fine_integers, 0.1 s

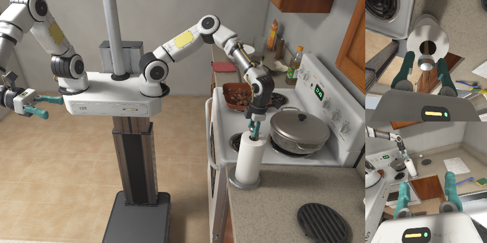R 432 -65 1415, 7 98 -19, 100 -6 8, 72. L 222 588 1196, 0 0 -100, 99 10 0, 45. Camera 1064 344 1838, -81 -4 -59, -5 100 0
43174,-6523,141530,-13705,-13769,-12146,7200,22211,58807,119646,21034,23313,-29,4503

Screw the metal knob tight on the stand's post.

43174,-6524,141525,-13694,-13767,-12157,7200,22198,58830,119652,21054,23335,-6,503
